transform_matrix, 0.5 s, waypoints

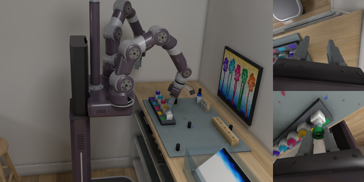R 364 -63 128, -24 14 -96, -48 -88 -1, 29. L 256 387 204, 0 0 -100, 45 89 0, 46. Base. Camera -152 -1610 898, 18 90 -40, 98 -18 4
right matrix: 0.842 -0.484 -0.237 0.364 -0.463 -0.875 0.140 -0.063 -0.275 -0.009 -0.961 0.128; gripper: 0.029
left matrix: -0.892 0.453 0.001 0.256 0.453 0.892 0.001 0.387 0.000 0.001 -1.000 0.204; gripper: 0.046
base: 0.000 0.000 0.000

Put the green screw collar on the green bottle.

right matrix: 0.850 -0.468 -0.242 0.361 -0.448 -0.884 0.135 -0.063 -0.277 -0.006 -0.961 0.118; gripper: 0.019
